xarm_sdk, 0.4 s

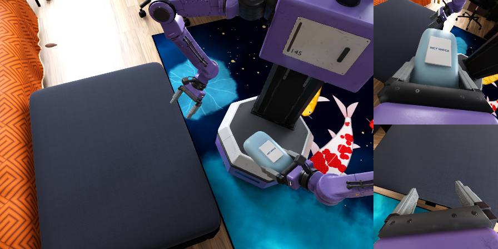R 246 -404 517, 68 -26 -68, -36 -93 0, 94. L 383 24 686, -35 -74 -58, -90 43 0, 88. Camera 846 -102 1592, -44 -20 -88, -44 90 2
right.set_servo_cartesian([246.3, -404.1, 517.1, -179.8, -47.0, -21.5])
right.set_gripper_position(850)
left.set_servo_cartesian([383.2, 24.4, 685.8, -179.8, -54.6, -115.4])
left.set_gripper_position(796)

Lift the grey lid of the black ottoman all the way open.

right.set_servo_cartesian([240.6, -350.5, 456.6, -180.2, -47.1, -36.5])
left.set_servo_cartesian([383.5, 24.6, 686.3, -179.7, -54.9, -115.5])
left.set_gripper_position(704)
